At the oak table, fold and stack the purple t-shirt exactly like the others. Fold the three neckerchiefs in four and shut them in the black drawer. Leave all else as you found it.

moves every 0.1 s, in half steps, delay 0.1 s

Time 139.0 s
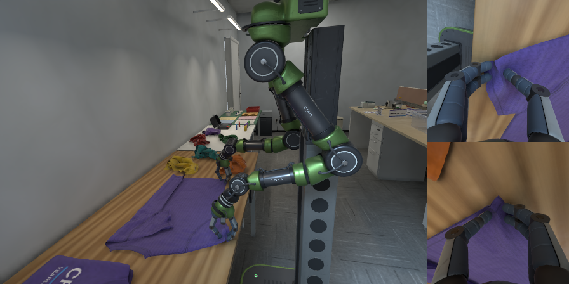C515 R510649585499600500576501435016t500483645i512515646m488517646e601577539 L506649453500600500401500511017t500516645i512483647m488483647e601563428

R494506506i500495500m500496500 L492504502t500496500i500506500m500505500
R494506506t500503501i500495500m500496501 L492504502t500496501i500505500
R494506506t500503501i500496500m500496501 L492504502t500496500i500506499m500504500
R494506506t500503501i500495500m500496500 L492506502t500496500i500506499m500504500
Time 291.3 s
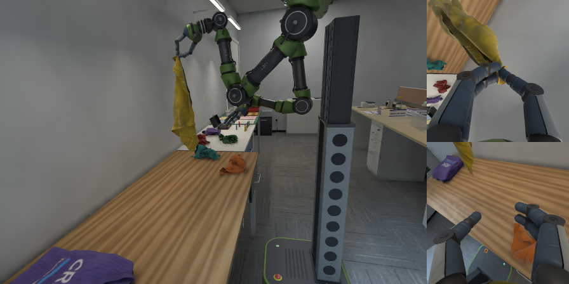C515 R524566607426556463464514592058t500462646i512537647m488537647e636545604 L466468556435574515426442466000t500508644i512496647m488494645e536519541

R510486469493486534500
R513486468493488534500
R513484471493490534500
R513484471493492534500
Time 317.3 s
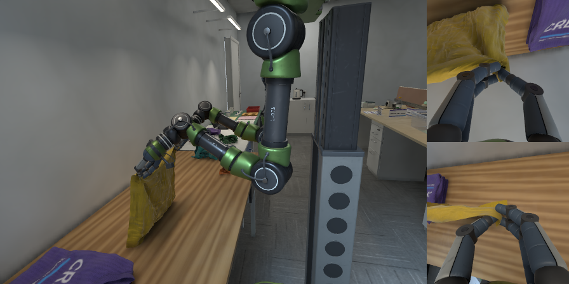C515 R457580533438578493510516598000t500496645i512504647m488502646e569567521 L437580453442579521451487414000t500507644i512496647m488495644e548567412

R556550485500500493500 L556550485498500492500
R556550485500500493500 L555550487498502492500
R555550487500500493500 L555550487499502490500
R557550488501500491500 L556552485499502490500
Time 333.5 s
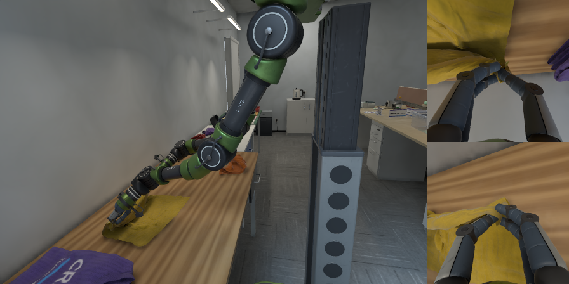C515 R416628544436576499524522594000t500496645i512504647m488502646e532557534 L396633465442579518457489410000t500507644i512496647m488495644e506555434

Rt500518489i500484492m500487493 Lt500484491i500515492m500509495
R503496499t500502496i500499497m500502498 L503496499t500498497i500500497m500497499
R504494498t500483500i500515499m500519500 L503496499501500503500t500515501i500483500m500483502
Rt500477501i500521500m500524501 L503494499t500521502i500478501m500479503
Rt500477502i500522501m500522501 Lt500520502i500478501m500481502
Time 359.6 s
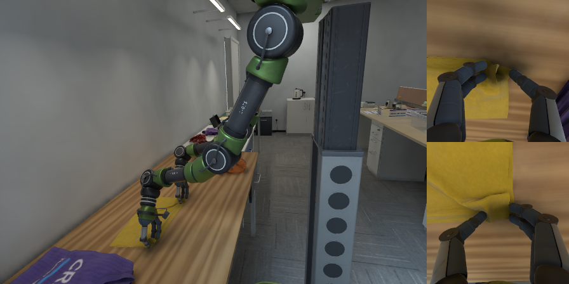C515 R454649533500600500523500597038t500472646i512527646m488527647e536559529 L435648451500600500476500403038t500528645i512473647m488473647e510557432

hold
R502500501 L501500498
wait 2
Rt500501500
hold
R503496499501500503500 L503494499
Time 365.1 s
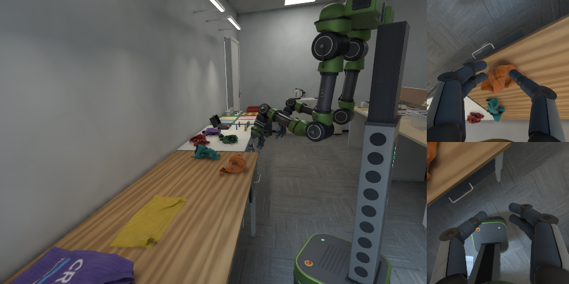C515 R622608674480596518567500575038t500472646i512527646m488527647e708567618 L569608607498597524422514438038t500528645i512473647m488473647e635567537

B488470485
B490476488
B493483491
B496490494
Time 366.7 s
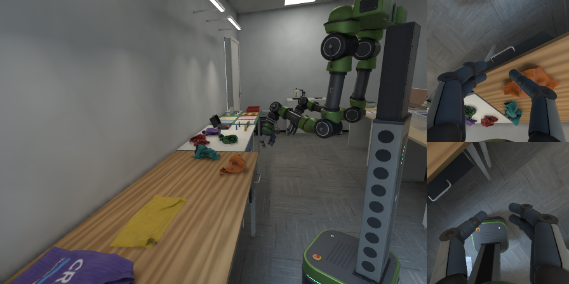C515 R641608683481596519570500571038t500472646i512527646m488527647e722567622 L584608619500597525419514443038t500528645i512473647m488473647e645567544

R503526499e499528502 L503526499e499528502
R501542498e499544502 L501542498e499544502
R501554498e500552500 L501556498e500552500
R501564498e500554500 L501564498e501554498
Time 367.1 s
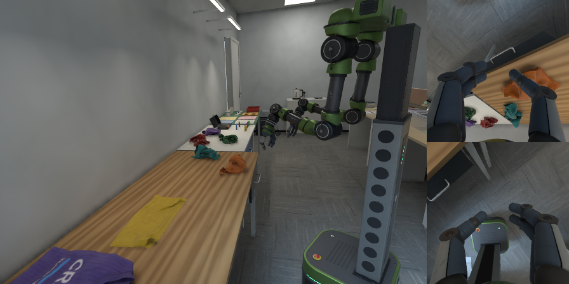C515 R641613683481596519570500571038t500472646i512527646m488527647e722573622 L585613619500597524419514443038t500528645i512473647m488473647e645573544

R501560498e500554500 L501562498e500554500
R501556498e500554500 L501556498e500554500
R501550498e499554502 L501550498e499554502
R501554498e500554500 L501552498e499554502
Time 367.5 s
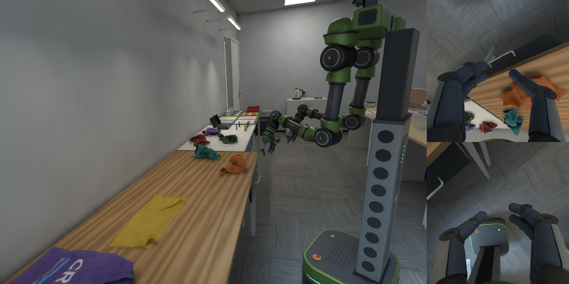C515 R641624683481596519570500571038t500472646i512527646m488527647e722582622 L585624619500597525419514443038t500528645i512473647m488473647e645582544

R501552498e499554502 L501552498e499554502
R501554498e499554502 L501554498e499554502
R501550498e499554502 L503552499e499554502
R503552499e499554502 L503552499e499554502
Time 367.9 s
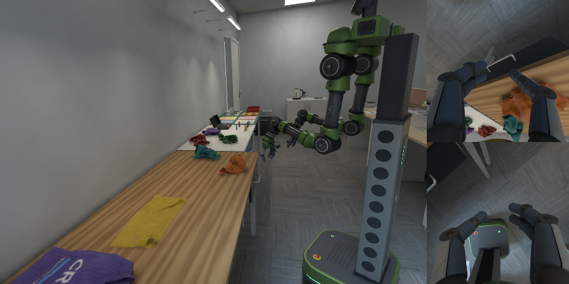C515 R641633683481596519570500571038t500472646i512527646m488527647e722592622 L584633619500597525419514443038t500528645i512473647m488473647e645592544

R503550499e499554502 L501550498e499554502
R501546498e499554502 L501544498e499554502
R501532498e498546503 L501532498e498546503
hold
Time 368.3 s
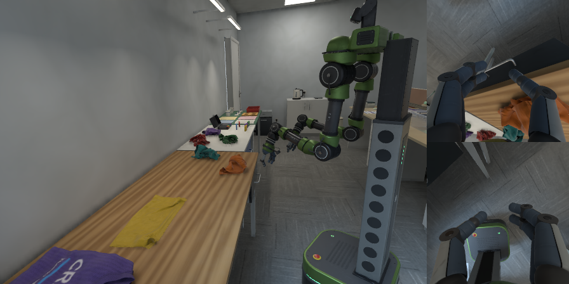C515 R641642683481596519570500571038t500472646i512527646m488527647e722601622 L585641619500597525419514443038t500528645i512473647m488473647e645601544

hold
hold
hold
R491510499507494500500 L500496488499502502500
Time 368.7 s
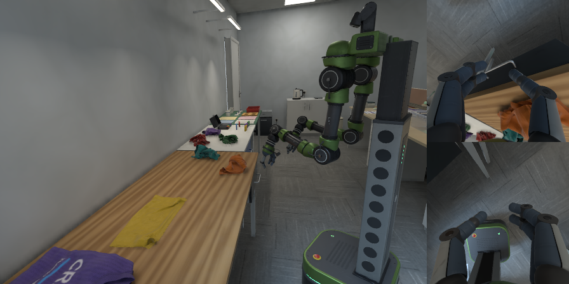C515 R641643683481596519570500571038t500472646i512527646m488527647e722602622 L585642619500597525419514443038t500528645i512473647m488473647e645602544

R482518498516488501500 L499490478498502503500
R474526500522482499500 L499486471498502503500
R469526500523482500500 L500484469497502505500
R468528499523480500500 L500482469497504505500
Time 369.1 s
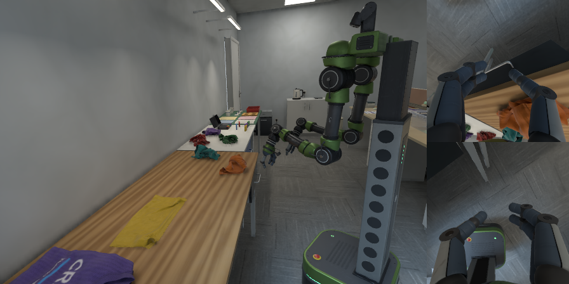C515 R637646683480594527564492576038t500472646i512527646m488527647e722602622 L584641615498597523418512443038t500528645i512473647m488473647e647602542

R468526499523480500500 L500482469497504505500
R466526498523478500500 L498482468498504503500
R466524498523478500500 L498482468498504503500
R467524496525478501500 L499484467495504504500
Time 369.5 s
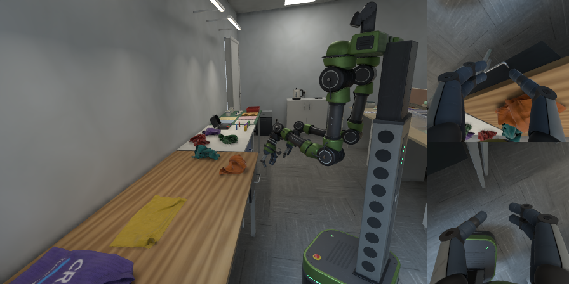C515 R631651683476590537554481582038t500472646i512527646m488527647e721602622 L584638610496598522417509445038t500528645i512473647m488473647e649602539

R466524493525476501500 L501484468495504504500
R468524492526476500500 L500484469495502504500
R467522489524476499500 L500482469497502505500
R467520489524476499500 L500484469497504505500
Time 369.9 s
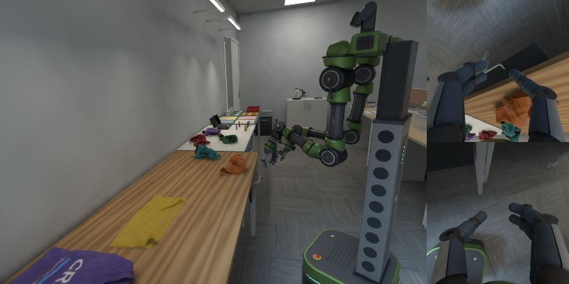C515 R625655683470584546542468585038t500472646i512527646m488527647e720602622 L584635605494598519416506447038t500528645i512473647m488473647e651602536

R466520486523474500500 L500482469497504505500
R466518486523472500500 L500484469497504505500
R467518484523472500500 L500482469
R467518482526472500500 L500484469498504503500
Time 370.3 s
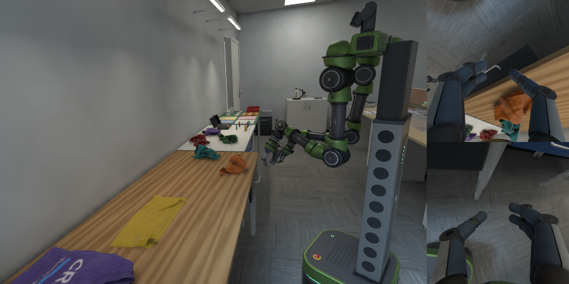C515 R619658681463577552529456585038t500472646i512527646m488527647e719602622 L583632599492598518414502448038t500528645i512473647m488473647e653602533

R469518478526472500500 L500482469497504505500
R465516476526472500500 L500484469495504504500
R466516474524470499500 L500482469495504504500
R467516473524470499500 L500482469
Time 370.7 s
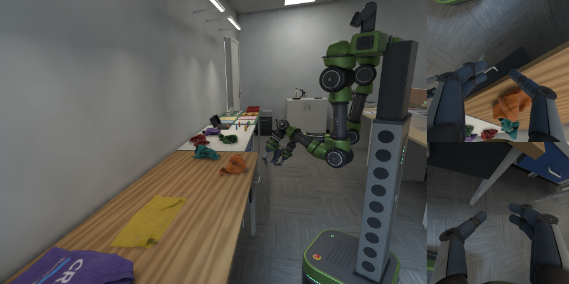C515 R613661677454569556515443581038t500472646i512527646m488527647e718602622 L583629594490598516413500450038t500528645i512473647m488473647e656602531

R469516471524468499500 L500482469497504505500
R468514468523468500500 L501484468
R469512467523468500500 L501484468497504505500
R469514462523468500500 L500484469497502505500
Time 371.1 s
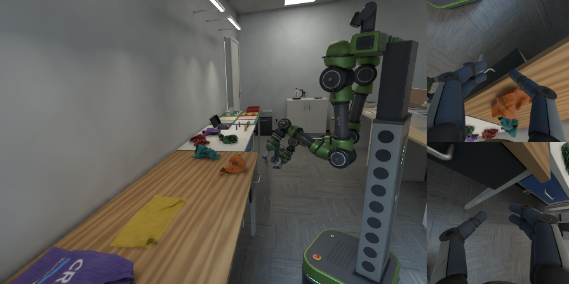C515 R607664672444561556499432573038t500472646i512527646m488527647e717602621 L583627589488598515412497452038t500528645i512473647m488473647e658601528

R469514462526468500500 L500482469497504505500
R470514458526466500500 L500482469497504505500
R470512458526466500500 L499482471497504505500
R472514454524466499500 L501488479
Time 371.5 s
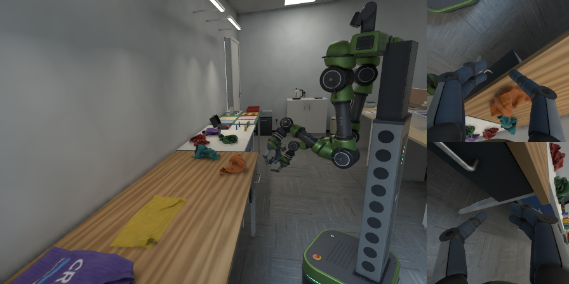C515 R601666665433553553486422561038t500472646i512527646m488527647e715601621 L583624584486598513411493454038t500528645i512473647m488473647e661601526

R474514451524464499500
R475514449523464500500 L502498497
R476514447523464500500
R477514446523464500500
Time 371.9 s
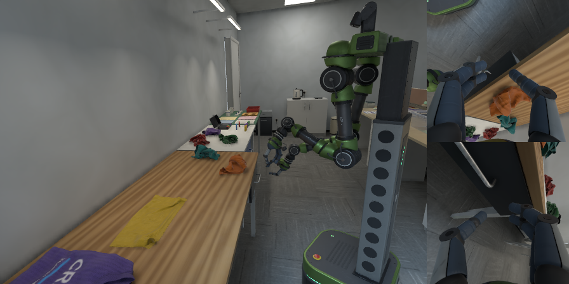C515 R596668657423546545475414545038t500472646i512527646m488527647e714601620 L582623583485598513411492455038t500528645i512473647m488473647e662600525

R479514442524462499500
R481514439526462500500
R484516438525462501500
R485516437523462500500
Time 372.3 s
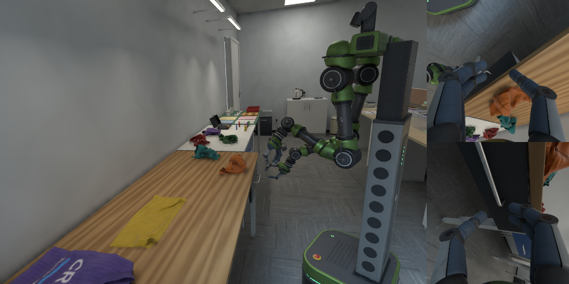C515 R592671646415540533467409525038t500472646i512527646m488527647e713601619 L582623583485598513411492455038t500528645i512473647m488473647e662600525

R489514439523464500500
R492510455516474501500
hold
R500500493
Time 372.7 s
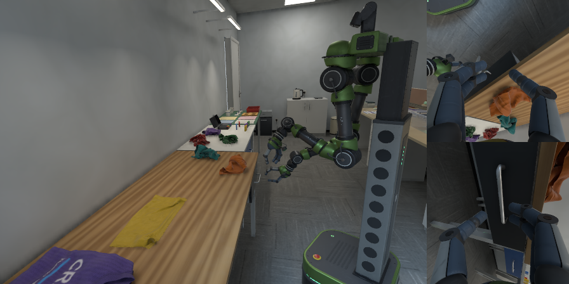C515 R590673638410537523464407509038t500472646i512527646m488527647e713601619 L582623583485598513411492455038t500528645i512473647m488473647e662600525

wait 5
R502498501
hold
hold
R489502503t500505500i500496500m500494500
R474504507
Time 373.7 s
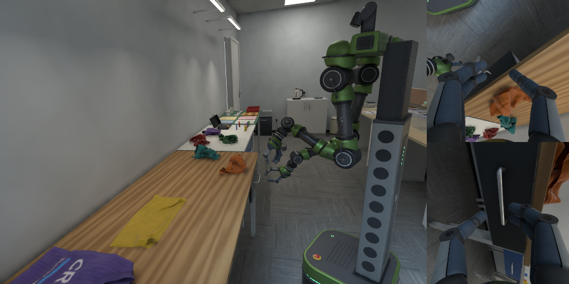C515 R590673638410537522464407509036t500473646i512526646m488526647e712601619 L583623583485598513411492455038t500528645i512473647m488473647e662600525

R463506510i500496500
R460508511501498498500t500503499m500498499
R459508510t500506498i500496499m500495498
R459506510t500501500i500498500m500500499
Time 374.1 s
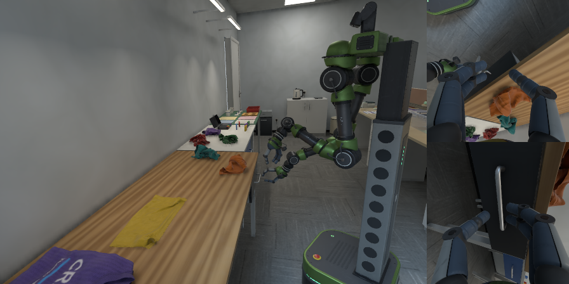C515 R583675640410538522463407509025t500479645i512522646m488520646e704599620 L582623583485598513411492455038t500528645i512473647m488473647e662600525

R467506508500500500500t500499501m500501501
R475506506m500502501
R481508504
R481506504
